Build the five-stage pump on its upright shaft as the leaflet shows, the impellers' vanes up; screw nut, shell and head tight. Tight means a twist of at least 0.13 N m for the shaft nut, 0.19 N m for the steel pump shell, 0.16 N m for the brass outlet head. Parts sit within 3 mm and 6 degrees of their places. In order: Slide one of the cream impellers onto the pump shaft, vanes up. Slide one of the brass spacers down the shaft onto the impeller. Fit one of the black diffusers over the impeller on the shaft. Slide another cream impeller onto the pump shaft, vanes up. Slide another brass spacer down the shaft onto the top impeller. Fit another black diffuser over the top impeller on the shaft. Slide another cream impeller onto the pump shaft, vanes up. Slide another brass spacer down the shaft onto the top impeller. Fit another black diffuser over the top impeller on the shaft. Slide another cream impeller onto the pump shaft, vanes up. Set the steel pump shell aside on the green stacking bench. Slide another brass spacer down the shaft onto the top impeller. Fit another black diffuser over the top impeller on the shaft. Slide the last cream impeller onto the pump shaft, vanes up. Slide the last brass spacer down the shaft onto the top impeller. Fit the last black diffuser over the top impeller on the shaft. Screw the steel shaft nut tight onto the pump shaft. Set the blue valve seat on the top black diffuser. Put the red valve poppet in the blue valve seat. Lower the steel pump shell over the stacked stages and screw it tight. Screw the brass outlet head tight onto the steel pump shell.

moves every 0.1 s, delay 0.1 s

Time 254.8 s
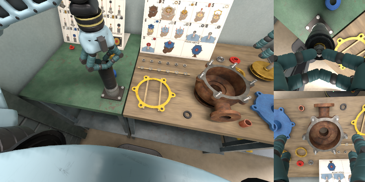C558 R592539302500600500402500521112t519434631i519566631m481566631r481434631e620519240 L474565317500600500584500554006t519511610i519488610m481495607r481505607e402531302

hold
hold
hold
hold
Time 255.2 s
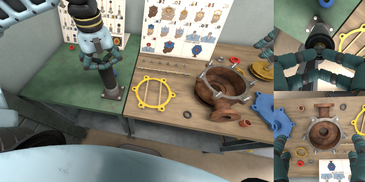C558 R592539302500600500402500521112t519434631i519566631m481566631r481434631e620519240 L473565316500600500592500539006t519511610i519488610m481495607r481505607e402532302

L500500499500500500500
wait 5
Lm500510491r500490491
Lm500509491r500491491
Lt500489492r500492492
L500500499500499500500t500494496i500508494m500503496r500497496
L500500499500498500500t500501500i500499500m500497500r500503500
L501501499500494499500t500503500i500497500m500494501r500506501
L502501499500490499500t500505500i500495500m500492501r500507501
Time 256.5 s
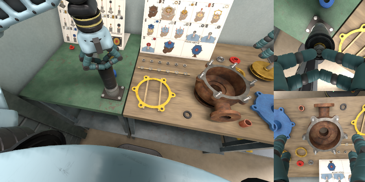C558 R592539302500600500402500521112t519434631i519566631m481566631r481434631e620519240 L473565316499600500592500540006t519511610i519488610m481494606r481506606e402532302

L503500500500479500500t500506500i500493500m500490501r500510501
L504500502500466500500t500503500i500494500m500492502r500508502
L505499505500450500500i500498500e505493502
L506500507500438500500i500501500e505493502
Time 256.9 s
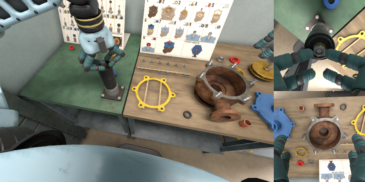C558 R592539302500600500402500521112t519434631i519566631m481566631r481434631e620519240 L474565317500600500581500558018t519516609i519482610m481485607r481515607e402532302

L505499509500430500500r500501501e505491501
L503500510500426500500e504491500
L500499511500425500500
L498499511500424500500
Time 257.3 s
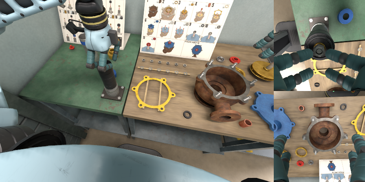C558 R592539302500600500402500521112t519434631i519566631m481566631r481434631e620519240 L476565319500600500518500598017t519516609i519483609m481482609r481518609e404529303

L495499510500424500500m500501500r500499500
L493500509500424500500e497494495
L491499508500425500500e495492493
L489499506500425501500
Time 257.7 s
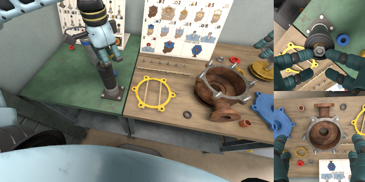C558 R592539302500600500402500521112t519434631i519566631m481566631r481434631e620519240 L475565323500600499436501577017t519516609i519483609m481483609r481517609e403527302

L488499503500425501500
L487500500500424501500
L488500497500424500500e492496491
L488500495500424500500e492495490
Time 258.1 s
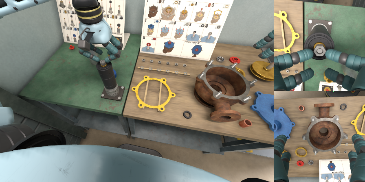C558 R592539302500600500402500521112t519434631i519566631m481566631r481434631e620519240 L472565325500600500401500511017t519516609i519483609m481483609r481517609e401526299

L489499493500424500500e491495489
L491499491500425500500e492496490
L493499490500425500500e493496491
L495500488500425501500e495495493
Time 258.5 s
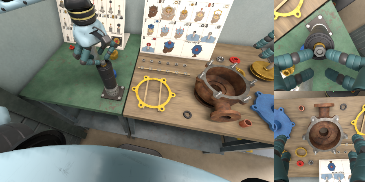C558 R592539302500600500402500521112t519434631i519566631m481566631r481434631e620519240 L468565323500600500436500423017t519516609i519483609m481483609r481517609e398524296

L498500487500424501500e497494494
L500500487500424500500e498493494
L503499488500429500500
L504499490500437500500
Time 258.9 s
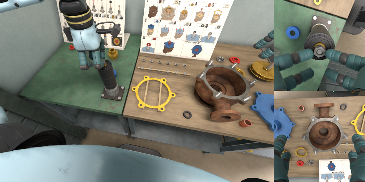C558 R592539302500600500402500521112t519434631i519566631m481566631r481434631e620519240 L467566320500600500518500402017t519516609i519483609m481483609r481517609e396522293

L504499492500450500500
L503500495500463500500
L502500496500476500500
hold
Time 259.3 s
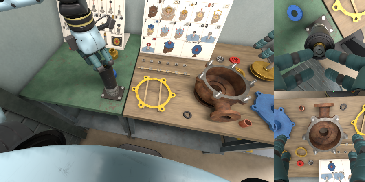C558 R592539302500600500402500521112t519434631i519566631m481566631r481434631e620519240 L468565317500600500573500432017t519516609i519483609m481483609r481517609e397521293

hold
hold
hold
Lt500498500i500502500r500499501
L499499499500502500500t500495500i500505500m500504501r500495501
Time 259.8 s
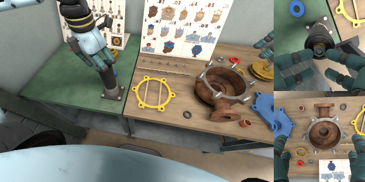C558 R592539302500600500402500521112t519434631i519566631m481566631r481434631e620519240 L469566317500600500580500440017t519516609i519483609m481483609r481517609e397520293

L499499500500503500500r500495500
L499499500500504500500t500495500i500505500m500505501r500495500
L499500500500505500500t500495500i500505500m500505500r500494500
L499500500500508500500i500505500m500505500r500495500
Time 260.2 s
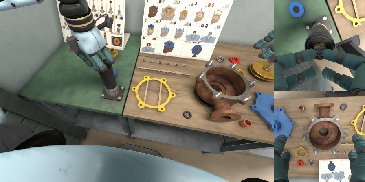C558 R592539302500600500402500521112t519434631i519566631m481566631r481434631e620519240 L468565317500600500578500437007t519511610i519488610m481487609r481512609e397521293

L498501501500513500500t500500499i500501499m500505500r500495500
L496502503500526500500m500505500r500495500e498502499
L495502505500540500500t500498498i500502498m500501499r500499499e498504500
L495502507500555500500t500494496i500508495m500505495r500495495e499506502
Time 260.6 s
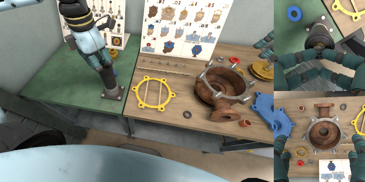C558 R592539302500600500402500521112t519434631i519566631m481566631r481434631e620519240 L468565317500600500564500423007t519512610i519488609m481493610r481507610e397521293

L496501509500566500500t500490494i500513492m500510491r500490491e500507504
L498501511500572500500t500488491i500517487m500513488r500487488e502507506
L500501512500575500500m500512490e505506508
L503501511500576500500r500489490e506506509
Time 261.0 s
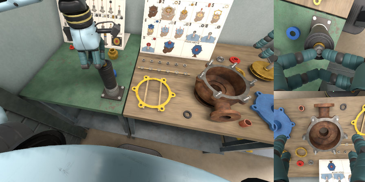C558 R592539302500600500402500521112t519434631i519566631m481566631r481434631e620519241 L467565321500600500495500400006t519511610i519488610m481494607r481505607e396523294

L506501511500576500500e507505510
L508501509500576500500e509504511
L510501507500576500500e510503511
L511501505501575500500e511503511
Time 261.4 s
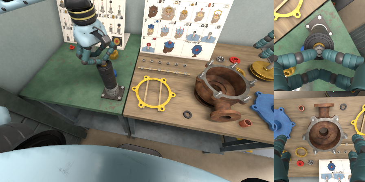C558 R592539302500600500402500521112t519434631i519566631m481566631r481434631e620519241 L469565324500600500420500440006t519511610i519489610m481495607r481505607e398525296

L512501502501575500500e509504510
L513501500501575500500e510504510
L512501497500576500500e509504509
L512501494500576500500e508506509
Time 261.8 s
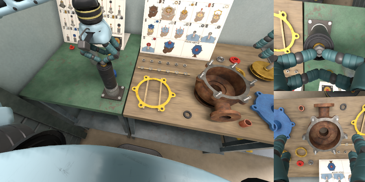C558 R592539302500600500402500521112t519434631i519566631m481566631r481434631e620519240 L472565325500600500402500522006t519511610i519489610m481495607r481505607e402526300

L510501492500576500500e506505507
L508501490500576499500e505506506
L506501488500576499500e503505504
L504501487500576499500
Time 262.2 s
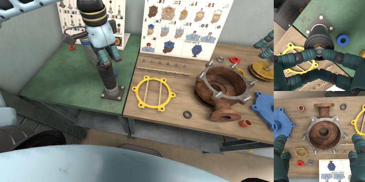C558 R592539302500600500402500521112t519434631i519566631m481566631r481434631e620519240 L475565322500600500455500589006t519511610i519488610m481495607r481505607e404527302

L501501487500575500500
L498501487500575500500
L496501488500574500500e495507499
L495501489500568499500
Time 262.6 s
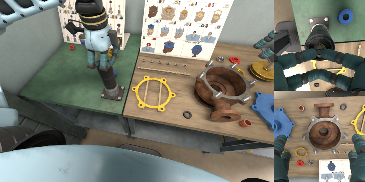C558 R592539302500600500402500521112t519434631i519566631m481566631r481434631e620519240 L475566319500600500539500592006t519511610i519488610m481495607r481505607e404530303

L494501491500559499500
L495501494500546499500
L496501495500533500500
L497501497500519500500
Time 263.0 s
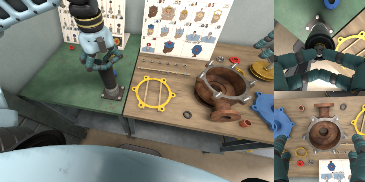C558 R592539302500600500402500521112t519434631i519566631m481566631r481434631e620519240 L474566316500600500587500550006t519511610i519488610m481495607r481505607e402532302

hold
hold
L500501498
hold
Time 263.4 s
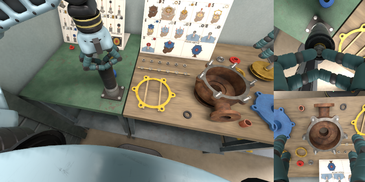C558 R592539302500600500402500521112t519434631i519566631m481566631r481434631e620519240 L473566316500600500592500540006t519511610i519488610m481495607r481505607e401533302

hold
L500500499
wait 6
Lm500510491r500490491
Lt500491494i500512491m500506494r500494494
L500501499500499500500t500497498i500504497m500500498r500500498
L501501498500497500500t500501500i500499500m500496500r500504500
L501501499500492500500t500504500i500496500m500494500r500506500
L502501499500486500500t500506500i500494500m500491501r500509501
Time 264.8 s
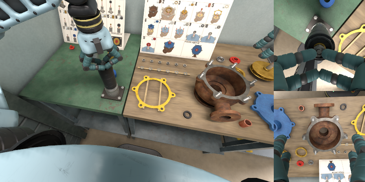C558 R592539302500600500402500521112t519434631i519566631m481566631r481434631e620519240 L473566316500600500591500542007t519511609i519488609m481492607r481507607e402533302

L503500501500472500500t500508500i500492500m500491501r500510501
L505500503500458500500t500503500i500496500m500493502r500508502
L506499506500443500500i500499500e505493502
L506500508500433500500i500502500e505490501
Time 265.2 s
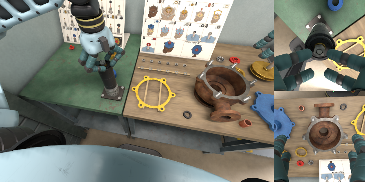C558 R592539302500600500402500521112t519434631i519566631m481566631r481434631e620519240 L474566317500600500577500564020t519518609i519482609m481484608r481516608e402532303

L504499510500428500500
L501499511500425500500r500500501
L499499511500425500500m500500501
L497500511500424500500e499493497
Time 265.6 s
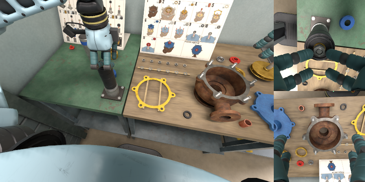C558 R592539302500600500402500521112t519434631i519566631m481566631r481434631e620519240 L476566321500600499496501600017t519517609i519483609m481482609r481518609e404530303

L494500510500424501500m500501500r500499500e498492496
L492499508500424501500e496494495
L490499506500425501500e494495494
L489499504501425500500e492496492
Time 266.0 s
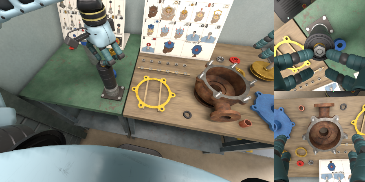C558 R592539302500600500402500521112t519434631i519566631m481566631r481434631e620519240 L474566324500600499421500561017t519517609i519484609m481483609r481517609e403527302

L487499502501424500500e492495491
L487500499500424500500e492496491
L488499496500424500500e491497491
L489500494500424500500e492497491
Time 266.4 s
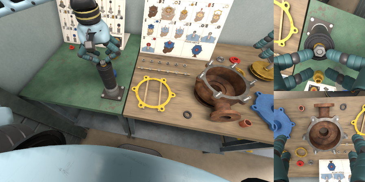C558 R592539302500600500402500521112t519434631i519566631m481566631r481434631e620519240 L471566325500600500401500488017t519517609i519484609m481483609r481517609e400526299

L490500492500425500500e492497491
L492499490500425500500e493496491
L494499488499425500500e494496492
L496499488499424500500e496495493
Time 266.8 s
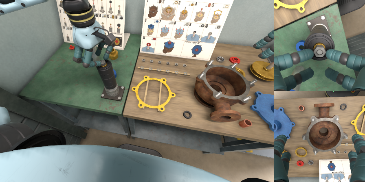C558 R592539302500600500402500521112t519434631i519566631m481566631r481434631e620519240 L467566322500600500455500411017t519517609i519484609m481483609r481517609e397525295

L499500487499424500500e497494494
L502500487500426500500e499493495
L503500489500433500500e501492496
L504499491500443500500
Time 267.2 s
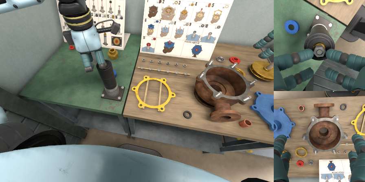C558 R592539302500600500402500521112t519434631i519566631m481566631r481434631e620519240 L467566318500600500539500408017t519517609i519484609m481483609r481517609e396523293

L504499494500456500500
L503499495500469500500
L501500497500482500500
L500500498
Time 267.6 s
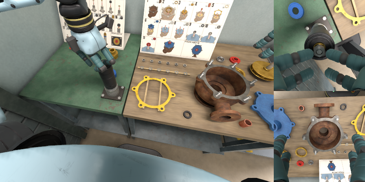C558 R592539302500600500402500521112t519434631i519566631m481566631r481434631e620519240 L468566317500600500578500438017t519517609i519484609m481483609r481517609e396521292

hold
hold
hold
L500499499500502500500t500495500i500505500m500505500r500495500
L499499499500503500500
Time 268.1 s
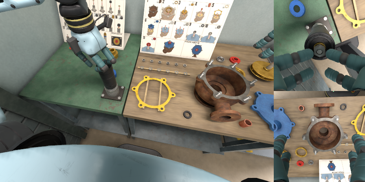C558 R592539302500600500402500521112t519434631i519566631m481566631r481434631e620519240 L469566317500600500581500441017t519517609i519484609m481483609r481517609e396521292

L499499499500504500500t500495500i500505500m500505500r500495500
L499500500500505500500t500495500i500505500m500505500r500495500
L499500500500508500500t500495500i500505500m500505500r500495500
L498501501500514500500t500498500i500500499m500505500r500495500
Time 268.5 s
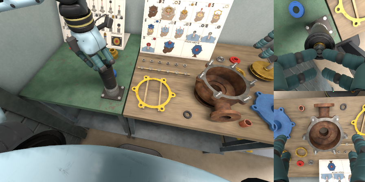C558 R592539302500600500402500521112t519434631i519566631m481566631r481434631e620519240 L468565317500600500578500437007t519511610i519488610m481489609r481511609e396521293

L497502503500526500500t500500499m500505500r500495500
L496502505500541500500m500505500r500495500
L495502508500556500500t500495496i500508495m500504496r500495496e500506503
L496501510500567500500t500491494i500513491m500509491r500491491e501505504
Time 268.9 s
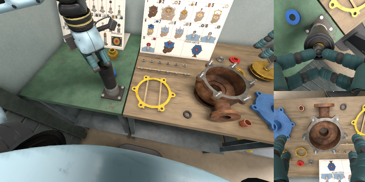C558 R592539302500600500402500521112t519434631i519566631m481566631r481434631e620519241 L468566318500600500553500415008t519511609i519487609m481493610r481507610e396522293

L498501511500572500500t500488491i500517487m500513487r500487486e503505506
L500501512500575500500m500512489r500488488e504505507
L503501511500575500500r500489490e506505509
L506501511500576500500i500516488m500511491e508504510
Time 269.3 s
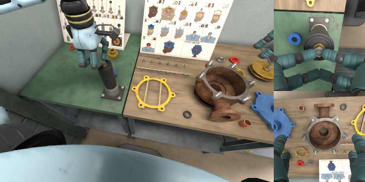C558 R592539302500600500402500521112t519434631i519566631m481566631r481434631e620519241 L467566322500600500473500404006t519511609i519488609m481495607r481505607e397524295

L508501509500576500500e509504511
L510501507501576500500e510504511
L512501505501575500500e510504511
L513501502501575499500e510504510
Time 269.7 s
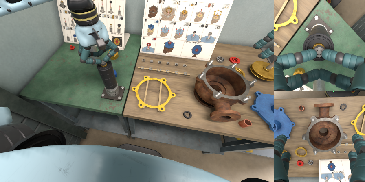C558 R592539302500600500402500521112t519434631i519566631m481566631r481434631e620519241 L470566325500600500409500460006t519511609i519488609m481495607r481505607e399526298

L513501499500576500500e510504510
L513501497500576500500e510505510
L512501494500576500500e510504509
L511501492500575499500e507504507
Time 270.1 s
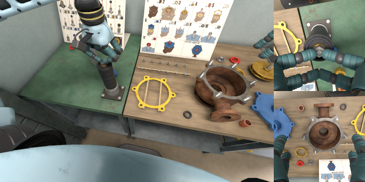C558 R592539302500600500402500521112t519434631i519566631m481566631r481434631e620519240 L473566325500600499406500535006t519511609i519488609m481495607r481505607e403527301

L509501489500575499500e504505505
L507501488501576499500e503506504
L504501487501576499500e501508503
L502501486501576500500e499508502
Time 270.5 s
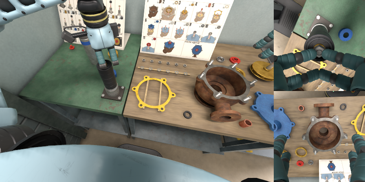C558 R592539302500600500402500521112t519434631i519566631m481566631r481434631e620519240 L476566321500600500477500597006t519511609i519488609m481495607r481505607e404528302

L499501486500576500500e498508501
L496501487500574500500e495508499
L495501489500568500500e495509499
L494501491500559500500e494508498
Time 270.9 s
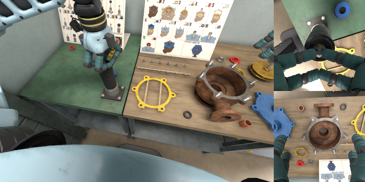C558 R592539302500600500402500521112t519434631i519566631m481566631r481434631e620519240 L475566318500600500551500586006t519511609i519488609m481495607r481505607e403531303

L495501493500545500500
L496501494499532500500
L498501496499518500500
hold
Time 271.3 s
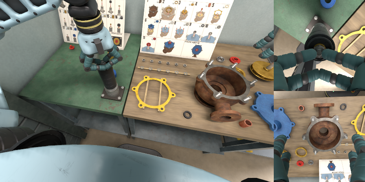C558 R592539302500600500402500521112t519434631i519566631m481566631r481434631e620519240 L473566316500600500591500541006t519511609i519488609m481495607r481505607e402533302

hold
L500501497
hold
L500501497500500500500
L500499499
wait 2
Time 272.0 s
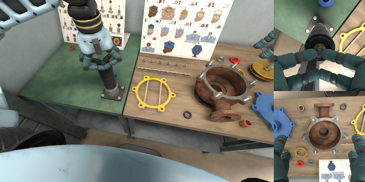C558 R592539302500600500402500521112t519434631i519566631m481566631r481434631e620519240 L473566316500600500593500536006t519511609i519488609m481495607r481505607e402533302

hold
L500500498500498500500t500493495i500511493m500507495r500493495
L501501497500496500500t500499499i500502499m500501499r500499499
L501501497500493499500t500502500i500498500m500498500r500502500
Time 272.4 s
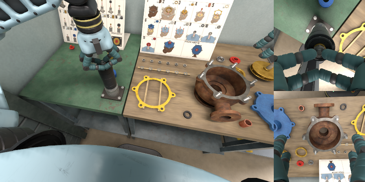C558 R592539302500600500402500521112t519434631i519566631m481566631r481434631e620519240 L473566316500600500593500538006t519511609i519488609m481495607r481505607e402533302

L502501498500487499500t500504500i500496500m500495500r500505500
L504501500500474500500t500507500i500493500m500491500r500510500
L505500503500459500500t500507500i500493500m500491501r500509501
L506499506500444500500t500503500i500498500r500507501e506492502
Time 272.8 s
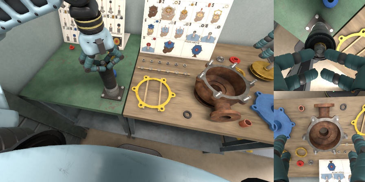C558 R592539302500600500402500521112t519434631i519566631m481566631r481434631e620519240 L474566316500600500583500555015t519516609i519484609m481489607r481511608e402533302

L506499508500434500500m500496501e506491502
L504499510500428500500t500498500e505491501
L502499511500426500500m500499501e504491500
L500500511500425500500t500499500
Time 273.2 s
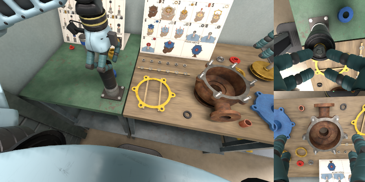C558 R592539302500600500402500521112t519434631i519566631m481566631r481434631e620519240 L476566319500600499523500597018t519517609i519483609m481484608r481516608e403531303

L497499511500424501500
L495499510500424501500
L492499509500424501500e497495496
L490500506500425500500e494494493
